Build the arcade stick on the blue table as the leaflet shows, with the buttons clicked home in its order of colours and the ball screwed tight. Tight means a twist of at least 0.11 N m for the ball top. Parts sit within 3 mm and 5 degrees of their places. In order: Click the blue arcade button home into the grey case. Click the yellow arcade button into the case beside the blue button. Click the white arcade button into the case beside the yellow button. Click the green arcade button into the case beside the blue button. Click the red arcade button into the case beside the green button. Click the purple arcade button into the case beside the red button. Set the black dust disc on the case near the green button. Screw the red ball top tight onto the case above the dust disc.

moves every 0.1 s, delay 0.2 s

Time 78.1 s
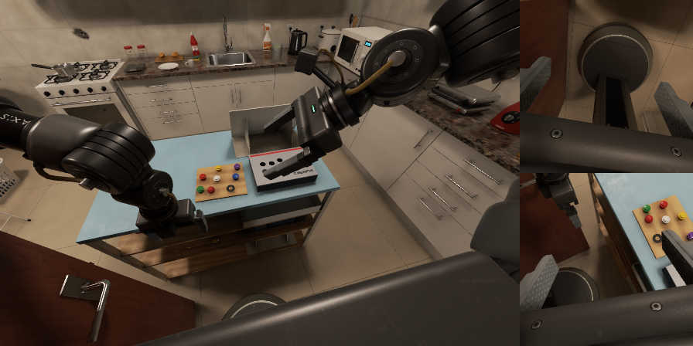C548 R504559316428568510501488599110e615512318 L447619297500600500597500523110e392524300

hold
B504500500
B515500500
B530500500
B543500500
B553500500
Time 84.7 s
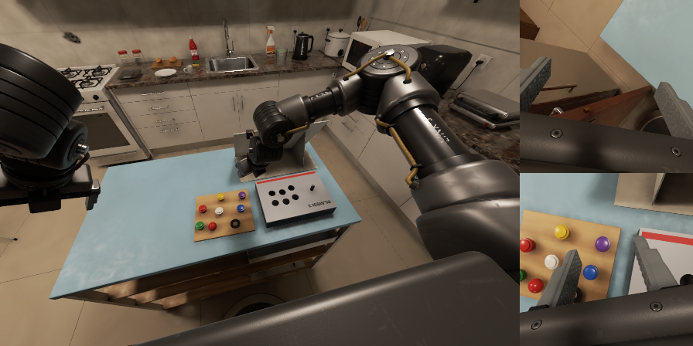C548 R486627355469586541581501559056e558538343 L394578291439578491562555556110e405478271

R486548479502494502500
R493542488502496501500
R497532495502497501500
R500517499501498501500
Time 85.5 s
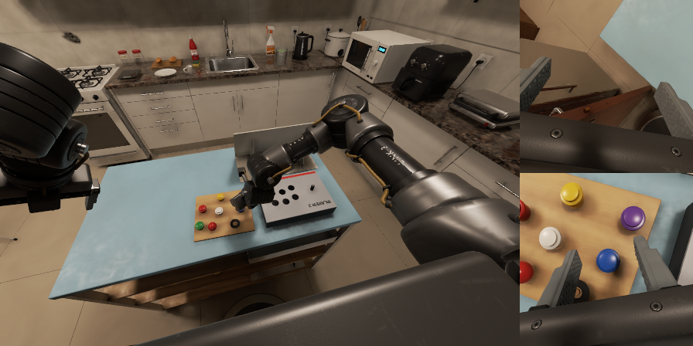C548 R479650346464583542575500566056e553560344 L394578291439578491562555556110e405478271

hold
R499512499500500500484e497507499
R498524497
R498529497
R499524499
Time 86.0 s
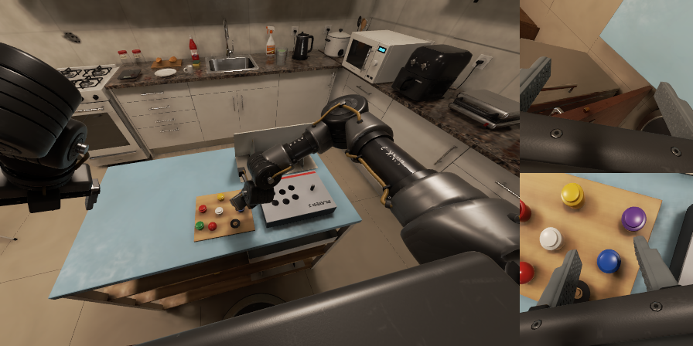C548 R479655346464583542575500566040e551563343 L394578291439578491562555556110e405478271

R500513500
R500504500
hold
R500500499500500500460
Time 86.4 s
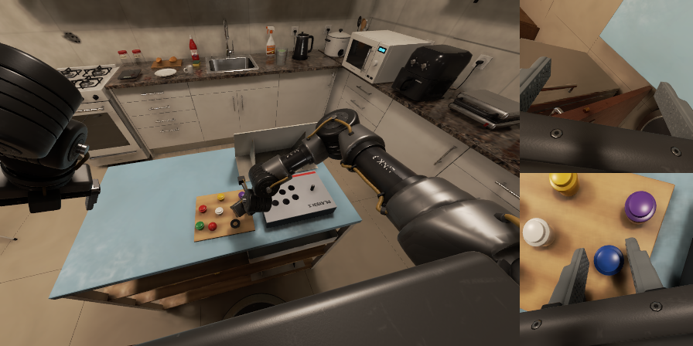C548 R478661345464583542575500566040e552568342 L394578291439578491562555556110e405478271

hold
R500500500
hold
hold
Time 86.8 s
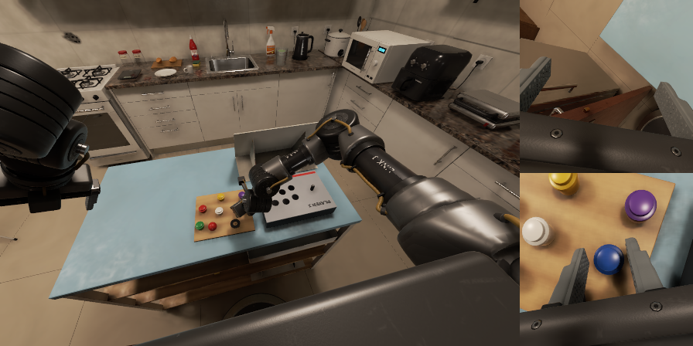C548 R478661345464583542575500566032e552568343 L394578291439578491562555556110e405478271

hold
hold
hold
R500486500
R501472500
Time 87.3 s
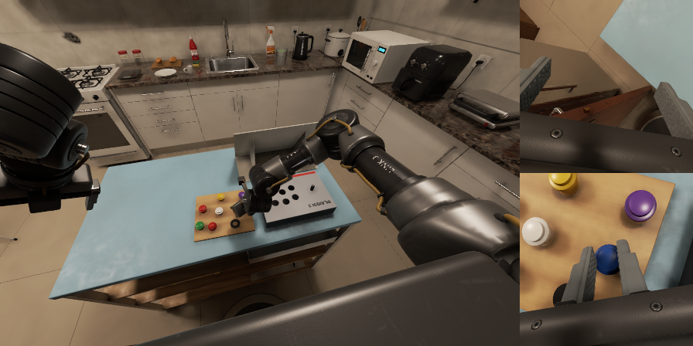C548 R478661345464583542575500566023e552568343 L394578291439578491562555556110e405478271

R504458500e501465504
R510452501500501500500e505457504
R524456504500505500500
R540468507500509500500
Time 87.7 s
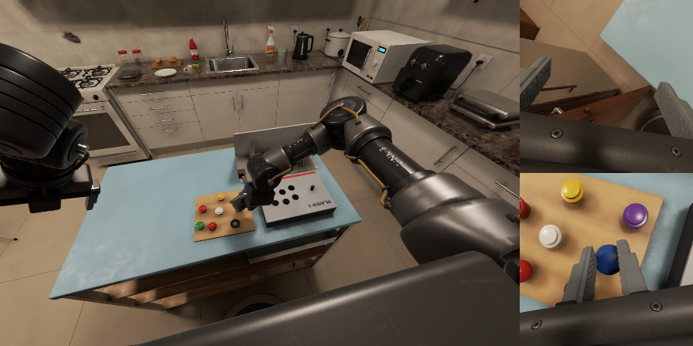C548 R480646345463583542576500566023e553556344 L394578291439578491562555556110e405478271

R552483509500512500500
R558493510500513499500
R559499510500512499500e540493498
R558501510500512500500e545496496
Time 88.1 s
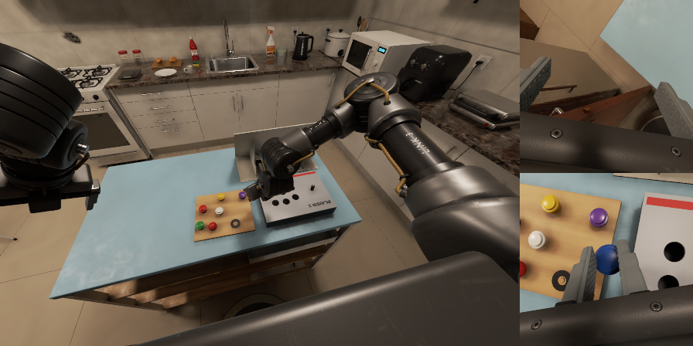C548 R499637349470583547584500554023e566547345 L394578291439578491562555556110e405478271

R557501509499512500500e548497493
R557501509500512500500
R556505509500513499500
R550510508500513500500
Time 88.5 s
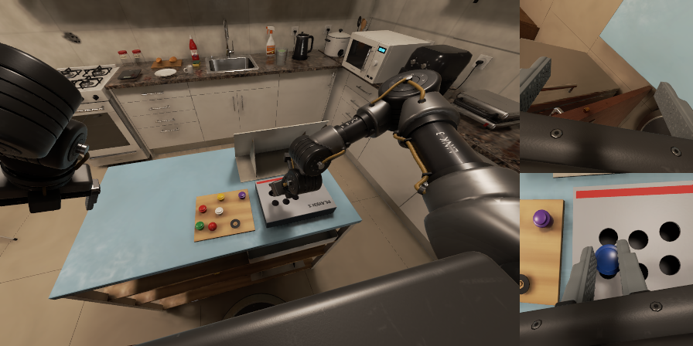C548 R523637353478583551592500539023e586546342 L394578291439578491562555556110e405478271

R533518505500511500500
R516522502500508500500
R504515501
R500505500
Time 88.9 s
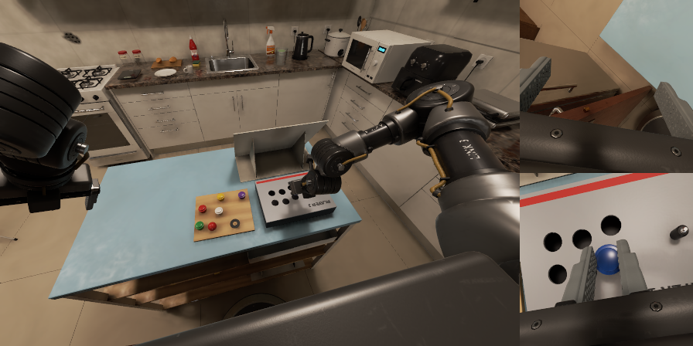C548 R537644355486583554597500524023e596552339 L394578291438578491562555556110e404478271

hold
hold
hold
R500506501
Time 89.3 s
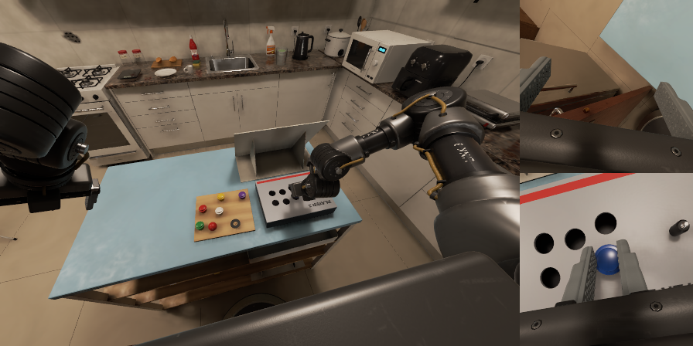C548 R538645355487583554597500523023e596553339 L394578291439578491562555556110e405478271

R500511501e499506501
R500513500e498508501 Le499500500
R499510499e500507500
R499511500e501510498
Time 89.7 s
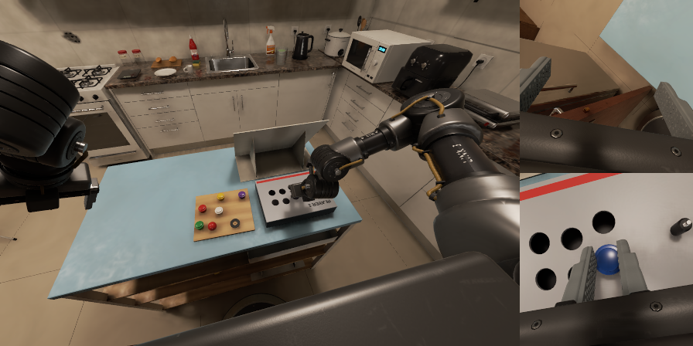C548 R538648355487583554597500523023e596554339 L394577291439578491562555556110e405477270

R501516500e502514497
R500517499e503515497
R500515500e504514496
Re502511497
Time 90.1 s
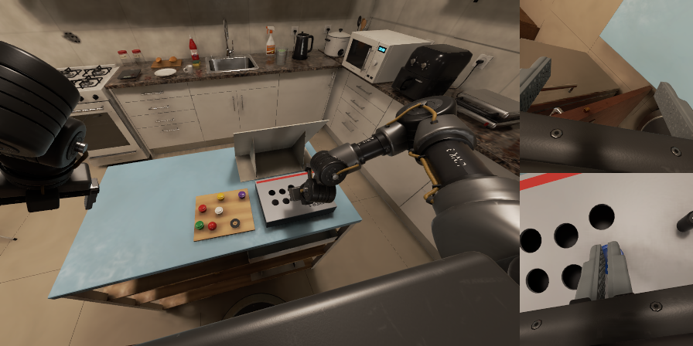C548 R537652356487583555597500523000e597558339 L394577291438578491562555556110e405478270

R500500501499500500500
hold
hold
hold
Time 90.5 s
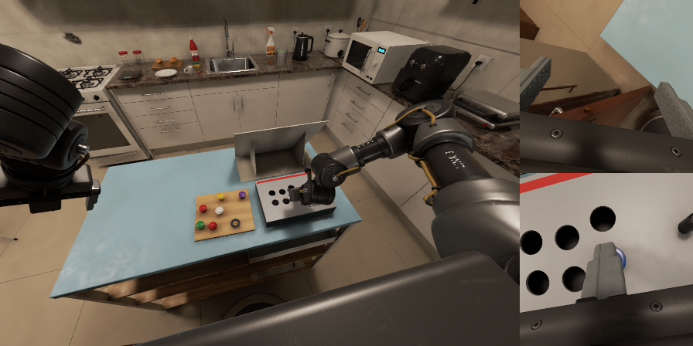C548 R537653356487582555597500523000e597559338 L394578291439578491562555556110e405478271

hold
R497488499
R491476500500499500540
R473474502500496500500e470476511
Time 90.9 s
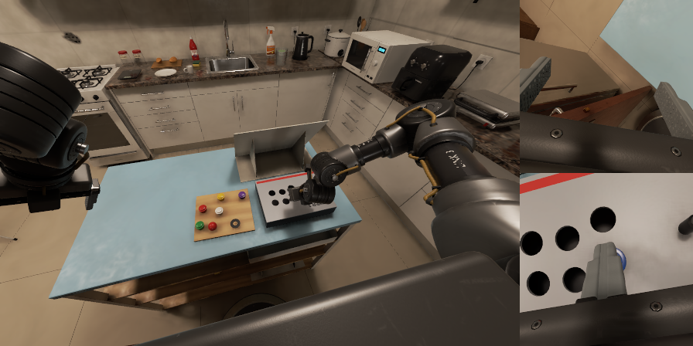C548 R537652356487583555597500523000e596558339 L394578291439578491562555556110e405478271

R456483502500492500500e459482513
R445491503500491499500e451493512
R442496503500490499500e452498509
R442500502500490500500e455502507
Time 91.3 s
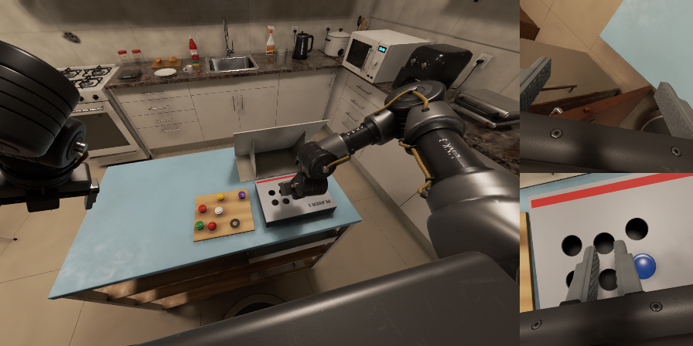C548 R522643357482582554595500532032e582550343 L394577291439578491562555556110e405478270

R442500502500490500500e457504503
R443500502500490500500e459504503
R442499502500490500500e459502500
R442499501500490500500e461504499
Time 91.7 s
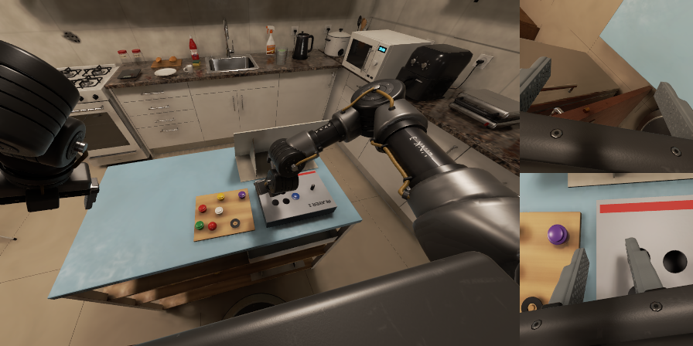C548 R498643357475583550589500545040e563552345 L394577291438578491562555556110e405478270

R442499501500490501500e463504498
R443500502500490501500e463504495
R443501502500490500500 Le500500500
R447509501500489500500
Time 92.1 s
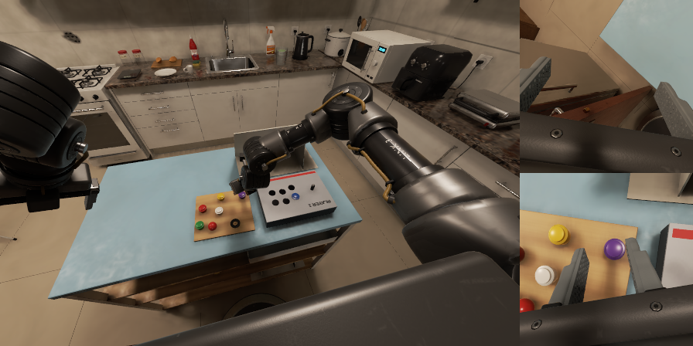C548 R474643358468583546582500557040e547553343 L394577291439578491562555556110e405477270

R455519501500489500500
R472527501500491501500
R489525500500493501500
R499517500
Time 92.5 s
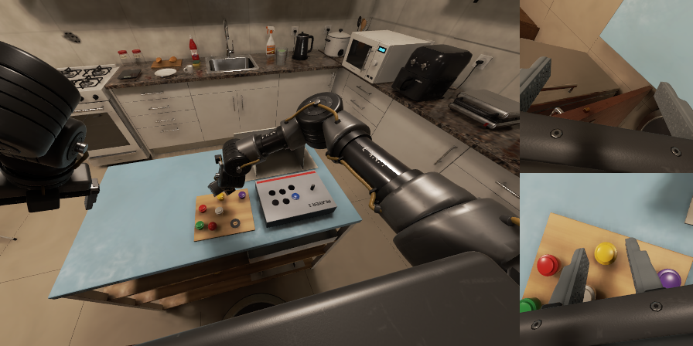C548 R456650359462583541573500568040e535559340 L394578291439578491562555556110e405478270

R502506500
hold
hold
hold
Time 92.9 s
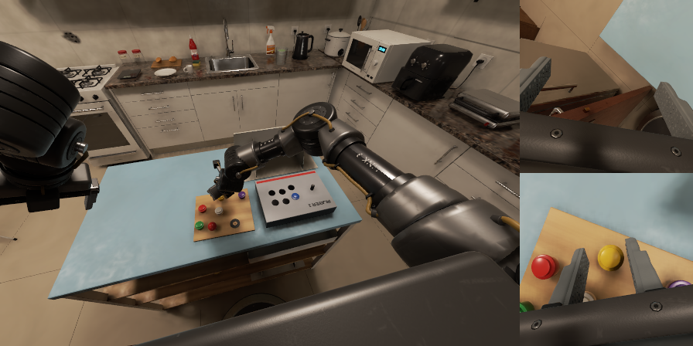C548 R455654358460583539571500570040e535562340 L394577291438578491562555556110e405478270

R500508500
R500515501
R500518501
R501514501
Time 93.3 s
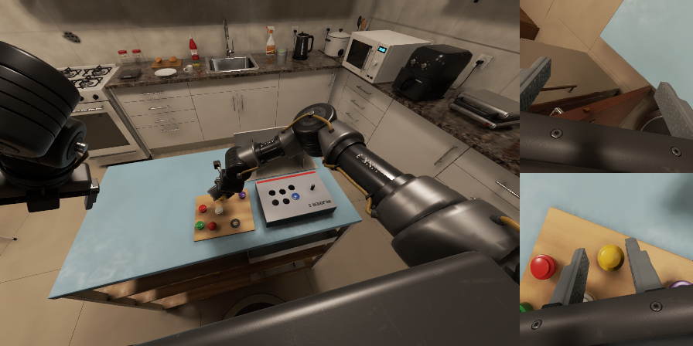C548 R455658359460583540571500570040e535565339 L394577291439578491562555556110e405478270

R501509500
hold
hold
R500499500501500500460
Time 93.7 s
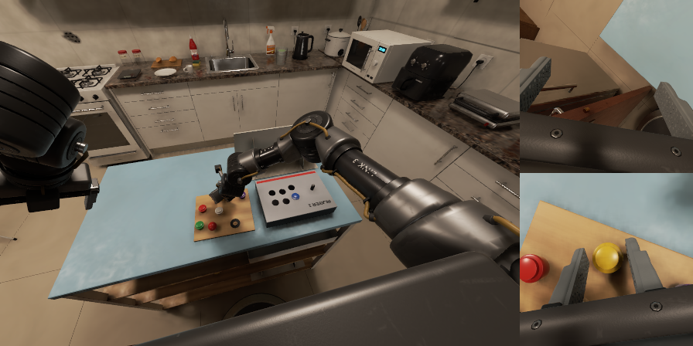C548 R455661359461583540571500570040e535568339 L394577291439578491562555556110e405478270

hold
R500500500500500500500
R500500500
hold
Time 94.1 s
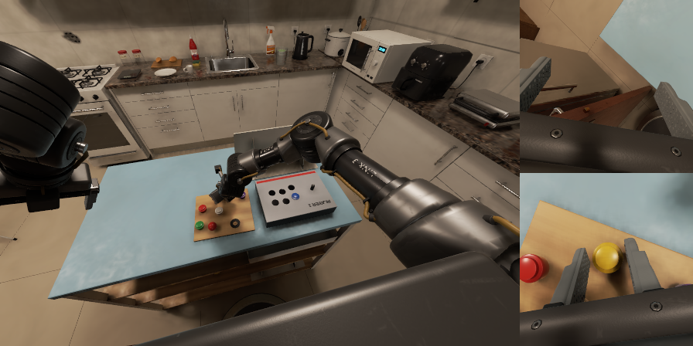C548 R455661359460583540571500570023e535568339 L394577291439578491562555556110e405478270

hold
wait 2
R500486500
R501471499
R504456499
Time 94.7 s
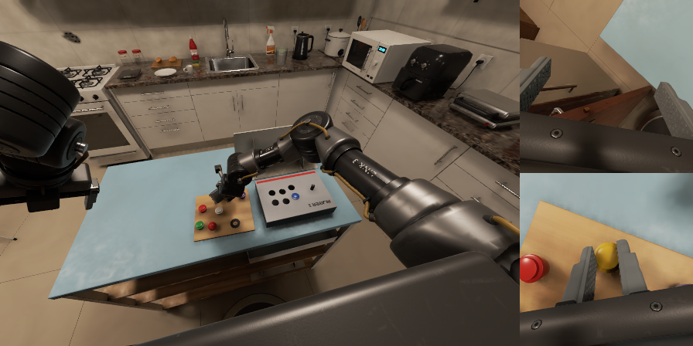C548 R455659359460583540571500570023e535567339 L394577291439578491562555556110e405478270

R511451498e512460506
R527457497500504500500
R543469494500507500500
R554484493500509500500
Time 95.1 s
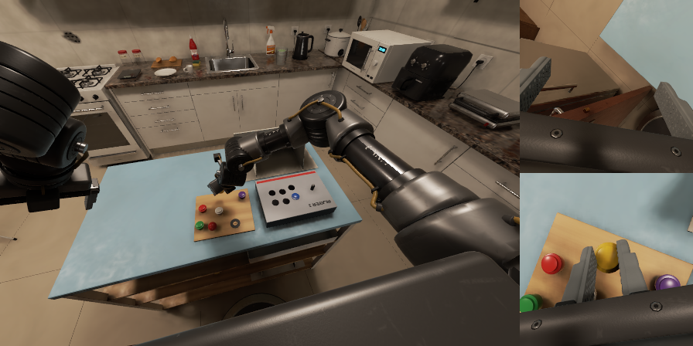C548 R460642358461582541572500569023e541553342 L394578291439578491562555556110e405478271

R558495493499510499500
R559501492499510499500
R559501492500509499500e538494501
R560501492500509500500e538492501
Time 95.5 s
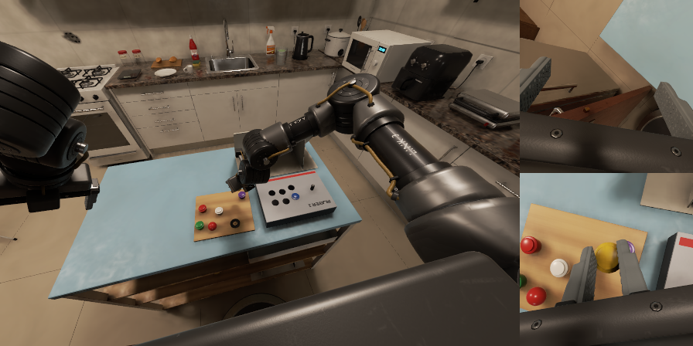C548 R482637355466583545581500559023e556548344 L394577291439578491562555556110e405478270

R560500491500510500500e539494498
R561501491500510500500e540497497
R559502492500509499500
R556507493499510499500
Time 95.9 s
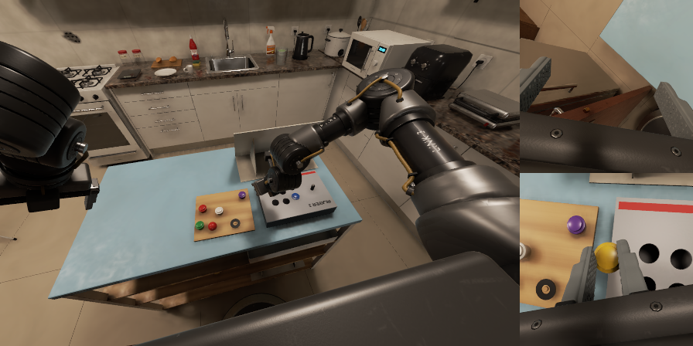C548 R507637352472582550588500548023e573546344 L394577291439578491562555556110e405478270

R549514493499510500500
R532521495500508500500
R516524498500506499500
R505516500
